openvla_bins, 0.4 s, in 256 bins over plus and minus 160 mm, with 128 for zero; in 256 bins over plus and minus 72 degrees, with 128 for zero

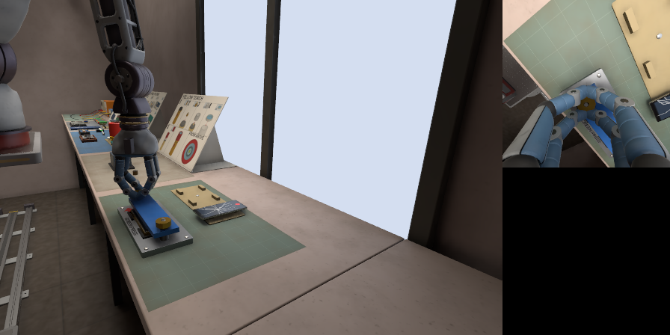R -264 57 651, -3 96 27, 100 1 9, 0, tips 19 -3 145, 18 4 145, -18 3 145, -18 -3 144. Base. Camera 290, 3 -96 -27

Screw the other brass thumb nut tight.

128 128 128 125 216 153 0 128 128 128 128 128 128 128 128 128 128 128 128 128 128 128
